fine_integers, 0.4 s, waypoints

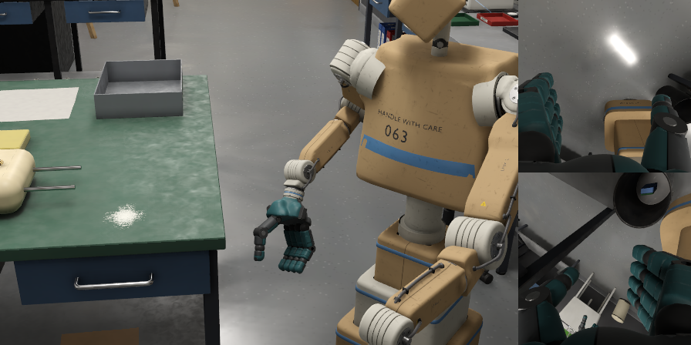R 224 -333 662, 63 17 -76, -74 45 -51, 88, tips 0 -58 180, 43 55 184, 14 55 184, -14 55 184, -43 55 184. L 661 242 708, 0 0 -100, 0 -100 0, 156, tips 0 97 180, 43 -93 183, 14 -93 183, -14 -93 183, -43 -93 183. Camera 1524 655 1731, -70 -57 -44, -63 78 0
22353,-33323,66192,-13491,20552,-2864,8774,0,-5836,18035,4273,5518,18361,1425,5518,18361,-1424,5518,18361,-4273,5518,18361,66078,24186,70831,-31397,-6,38,15640,0,9661,18023,4273,-9338,18343,1424,-9338,18343,-1425,-9338,18343,-4273,-9338,18343

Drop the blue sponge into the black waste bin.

22173,-33281,66147,-13490,20555,-2862,8911,0,-5916,18037,4273,5573,18377,1424,5573,18377,-1424,5573,18377,-4273,5573,18377,66069,24199,70815,-31389,-10,41,15640,0,9661,18023,4273,-9339,18343,1424,-9339,18343,-1425,-9339,18343,-4273,-9339,18343
